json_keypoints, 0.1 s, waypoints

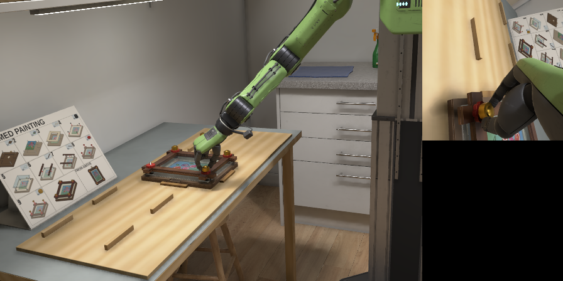R 354 -584 81, -26 -29 -92, 75 -67 0, 8, tips 15 31 124, 15 63 125, 6 44 66, -10 41 58. Base. Camera 1692 152 648, -84 -45 -30, -45 89 -7
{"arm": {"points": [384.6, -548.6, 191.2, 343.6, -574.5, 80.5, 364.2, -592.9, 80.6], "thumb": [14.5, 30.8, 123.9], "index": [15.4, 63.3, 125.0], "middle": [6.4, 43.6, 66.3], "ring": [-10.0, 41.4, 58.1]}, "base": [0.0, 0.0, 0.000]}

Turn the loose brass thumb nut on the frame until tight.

{"arm": {"points": [385.1, -576.3, 198.2, 353.0, -573.7, 82.2, 357.3, -593.2, 82.3], "thumb": [16.8, 47.0, 118.6], "index": [18.3, 47.6, 119.4], "middle": [6.4, 43.6, 63.2], "ring": [-10.0, 42.4, 56.1]}, "base": [-0.2, 0.0, 0.001]}
